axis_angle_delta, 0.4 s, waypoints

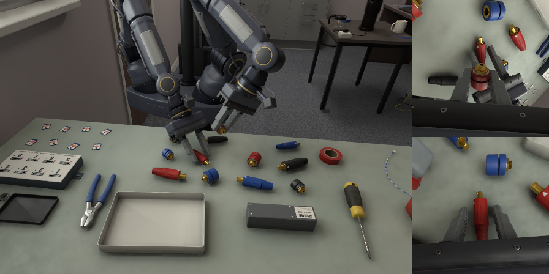R 467 236 18, 37 58 -72, 84 -54 0, 38. L 434 284 107, 26 -45 -86, 63 -59 50, 27. Camera 1069 451 534, -78 -26 -58, -32 95 1

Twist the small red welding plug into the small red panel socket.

right position: 0.0 0.0 0.0; rotation: -0.76 0.11 -0.64 0.1; gripper: 0.0
left position: 0.0 0.0 0.0; gripper: 0.0
